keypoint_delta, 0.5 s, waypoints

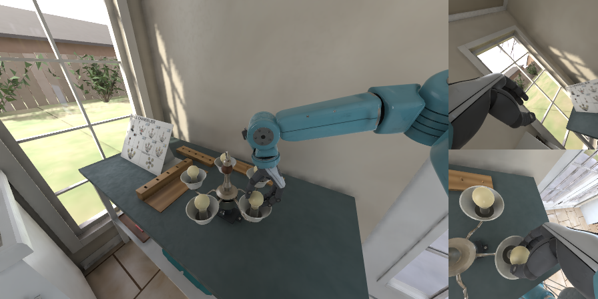R 97 339 325, -42 91 -1, 91 42 3, 37, tips 15 20 124, 22 72 125, 4 72 125. L -582 -165 165, -18 82 54, 26 57 -78, 30, tips 16 -24 124, 21 -69 125, 4 -69 125. Base. Head -18 28. Camera 534, 0 48 88, 100 0 0

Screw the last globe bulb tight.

R489500531520493403521506479t500492500i500507500m500510500 L500500500t500500500i500500500m500500500 B500500500 E500500
